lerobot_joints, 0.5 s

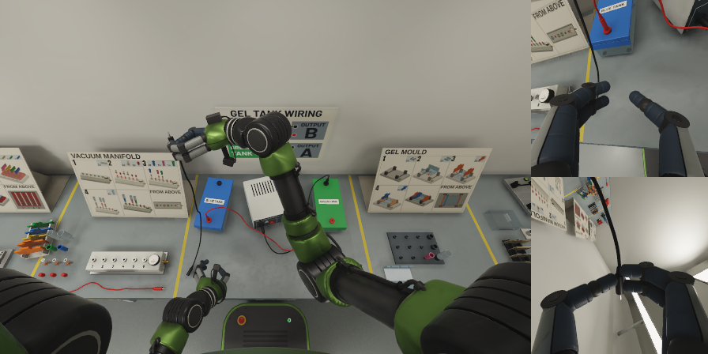R joints -31 19 119 27 -77 -98, 460 218 1397, -18 96 -19, -92 -9 39, 4, tips 0 -11 128, 12 9 130, -12 11 130. L joints -18 -47 117 27 -35 62, 286 186 963, 70 21 -68, -9 -92 -37, 27, tips 0 23 145, 12 -21 147, -12 -22 147. Torso joints 836. Base. Head 0 57. Camera 102 2 1828, 54 0 -84, 0 -100 0
{"right_j1.pos": -31.3, "right_j2.pos": 19.3, "right_j3.pos": 119.3, "right_j4.pos": 27.4, "right_j5.pos": -76.6, "right_j6.pos": -98.4, "right_grip.pos": 3, "right_thumb_x.pos": 0.0, "right_thumb_y.pos": -11.0, "right_thumb_z.pos": 128.0, "right_index_x.pos": 11.5, "right_index_y.pos": 9.3, "right_index_z.pos": 130.1, "right_middle_x.pos": -11.5, "right_middle_y.pos": 10.5, "right_middle_z.pos": 130.4, "left_j1.pos": -17.7, "left_j2.pos": -47.3, "left_j3.pos": 117.0, "left_j4.pos": 27.5, "left_j5.pos": -35.2, "left_j6.pos": 61.7, "left_grip.pos": 21, "left_thumb_x.pos": 0.0, "left_thumb_y.pos": 22.5, "left_thumb_z.pos": 145.5, "left_index_x.pos": 11.5, "left_index_y.pos": -21.3, "left_index_z.pos": 146.7, "left_middle_x.pos": -11.5, "left_middle_y.pos": -21.6, "left_middle_z.pos": 146.7, "t1.pos": 836.3, "forward.pos": 0.0, "left.pos": 0.0, "turn_left.pos": 0.0, "pan.pos": 0.0, "tilt.pos": 57.3}

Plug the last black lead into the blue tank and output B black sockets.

{"right_j1.pos": -31.5, "right_j2.pos": 25.4, "right_j3.pos": 121.3, "right_j4.pos": 26.6, "right_j5.pos": -83.4, "right_j6.pos": -94.6, "right_grip.pos": 0, "right_thumb_x.pos": 0.0, "right_thumb_y.pos": -1.5, "right_thumb_z.pos": 122.1, "right_index_x.pos": 11.5, "right_index_y.pos": 2.2, "right_index_z.pos": 126.2, "right_middle_x.pos": -11.5, "right_middle_y.pos": 1.8, "right_middle_z.pos": 125.7, "left_j1.pos": -17.7, "left_j2.pos": -47.3, "left_j3.pos": 117.0, "left_j4.pos": 27.5, "left_j5.pos": -35.2, "left_j6.pos": 61.6, "left_grip.pos": 21, "left_thumb_x.pos": 0.0, "left_thumb_y.pos": 22.3, "left_thumb_z.pos": 145.4, "left_index_x.pos": 11.5, "left_index_y.pos": -21.1, "left_index_z.pos": 146.6, "left_middle_x.pos": -11.5, "left_middle_y.pos": -22.0, "left_middle_z.pos": 146.7, "t1.pos": 836.3, "forward.pos": 0.1, "left.pos": 0.1, "turn_left.pos": 0.0, "pan.pos": 0.1, "tilt.pos": 57.3}
